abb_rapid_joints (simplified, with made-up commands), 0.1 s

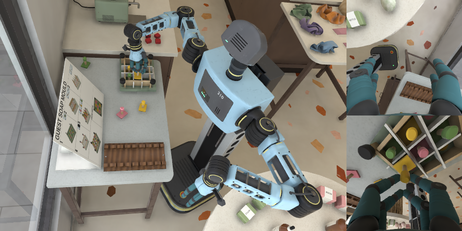R joints 100 120 -101 129 -80 96 -16, 238 -414 981, -12 25 -96, -90 -44 0, 14, tips 19 -13 130, 19 17 130, -19 3 130, -19 -8 130. L joints 95 84 -83 133 -82 98 46, 345 296 1050, 0 0 -100, 100 -5 0, 112, tips 19 66 131, 19 -66 131, -19 -66 131, -19 66 131. Torso joints 725. Base. Camera 746 455 2031, -40 -42 -81, -85 50 16
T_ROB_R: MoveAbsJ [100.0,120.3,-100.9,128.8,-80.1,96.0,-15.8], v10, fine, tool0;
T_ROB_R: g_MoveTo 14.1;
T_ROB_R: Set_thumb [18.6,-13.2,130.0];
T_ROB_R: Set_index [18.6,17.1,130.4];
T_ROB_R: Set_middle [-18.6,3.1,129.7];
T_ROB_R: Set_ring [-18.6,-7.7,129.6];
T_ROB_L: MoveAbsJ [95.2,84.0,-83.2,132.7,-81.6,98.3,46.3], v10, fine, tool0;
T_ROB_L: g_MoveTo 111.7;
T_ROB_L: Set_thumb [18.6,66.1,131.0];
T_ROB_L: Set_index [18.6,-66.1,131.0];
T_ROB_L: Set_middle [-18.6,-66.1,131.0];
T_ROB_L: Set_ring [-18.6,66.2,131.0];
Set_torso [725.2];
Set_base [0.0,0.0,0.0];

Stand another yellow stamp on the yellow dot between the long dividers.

T_ROB_R: MoveAbsJ [99.4,118.8,-101.2,128.8,-80.8,96.4,-16.8], v60, fine, tool0;
T_ROB_R: g_MoveTo 0.0;
T_ROB_R: Set_thumb [18.6,-1.6,125.3];
T_ROB_R: Set_index [18.6,-1.0,123.7];
T_ROB_R: Set_middle [-18.6,-12.2,121.1];
T_ROB_R: Set_ring [-18.6,8.8,121.8];
Set_base [0.1,0.1,0.0];
